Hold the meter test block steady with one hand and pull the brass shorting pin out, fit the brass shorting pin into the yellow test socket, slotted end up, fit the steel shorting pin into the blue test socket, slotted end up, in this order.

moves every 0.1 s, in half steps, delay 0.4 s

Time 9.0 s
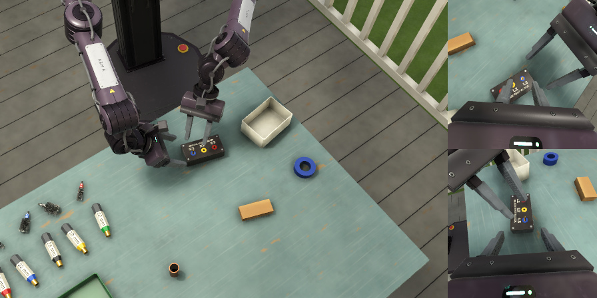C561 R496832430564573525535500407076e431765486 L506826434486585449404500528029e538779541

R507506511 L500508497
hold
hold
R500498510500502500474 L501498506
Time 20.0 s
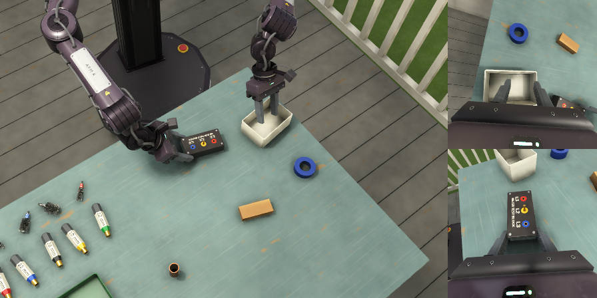C561 R501839437564573523534500406060e417771485 L559823457517586452428478434048e569776560

hold
L499500502
L498500499
hold
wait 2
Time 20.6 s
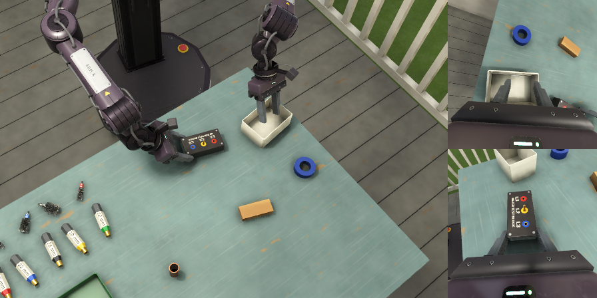C561 R501839437564573523534500406060e417771485 L559823457517586452429478434048e569776560

Le491514495
Le482532494
L499498504e475544493
Le471546492
Le469544491
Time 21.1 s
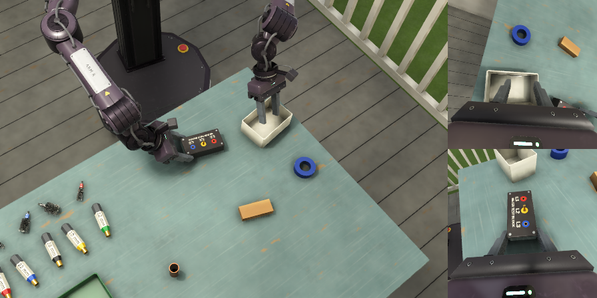C561 R501839437564573524534500406060e417771485 L559823456518586452429478434048e568777560

Le466542491
Le465540493
Le462538493
Le462536493
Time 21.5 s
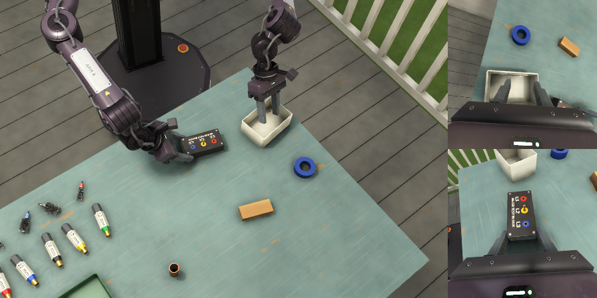C561 R501839437564573523534500406060e417771485 L559823456517586452428478434048e562787559

Le462532493
Le461532495
Le461530498
Le464528500
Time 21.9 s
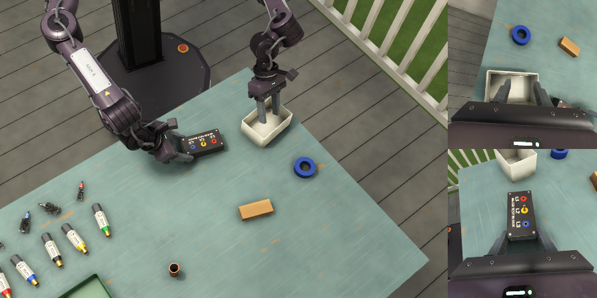C561 R501839437564573524534500406060e417771485 L559823456517586452428477434048e554796557

Le469526504
Le472524506
Le477520507
Le484518508
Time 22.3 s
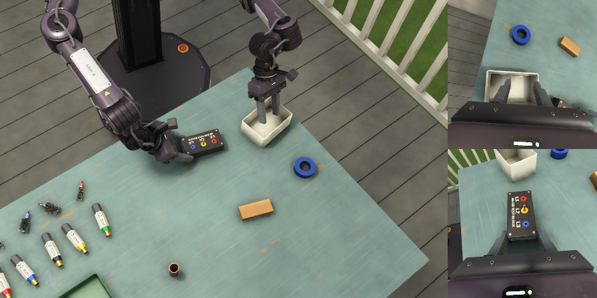C561 R501839437564573524534500406060e417771485 L559823456517586452429477434048e547802557

Le485516509
Le487516510
Le491512508
L502500504503500500497
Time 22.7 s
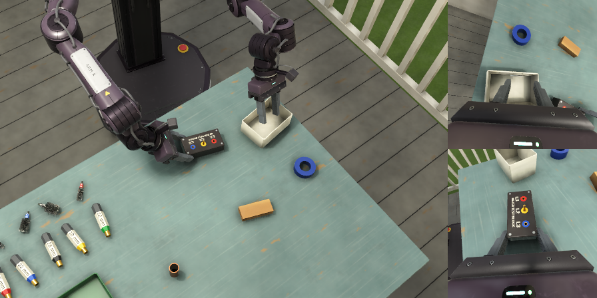C561 R501839437564573524534500406060e417771485 L559823456517586452429477434048e538809558

L503508502515500504500e495484481
L503516500527500508500
L504526498539500512500
L505534496546500513500
